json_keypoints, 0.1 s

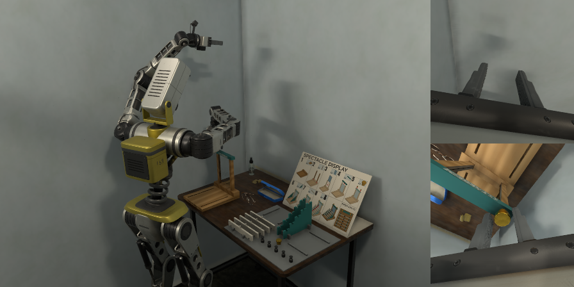R 540 26 271, 0 0 -100, -39 92 0, 33. L 539 -8 848, 90 -39 -17, -39 -92 0, 48. Base. Camera -1162 -1115 1018, 78 53 -33, 55 -84 -6
{"right": {"points": [539.5, 26.5, 391.0, 550.4, 1.8, 271.1, 529.5, 50.9, 271.0]}, "left": {"points": [430.0, 38.6, 869.0, 525.1, -39.5, 848.3, 552.1, 23.3, 848.2]}, "base": [0.0, 0.0, 0.000]}

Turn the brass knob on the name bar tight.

{"right": {"points": [539.8, 26.4, 391.1, 552.1, 2.5, 271.2, 528.3, 50.2, 271.0]}, "left": {"points": [429.9, 38.7, 869.0, 525.0, -39.4, 848.2, 551.9, 23.4, 848.2]}, "base": [-0.1, 0.0, 0.000]}
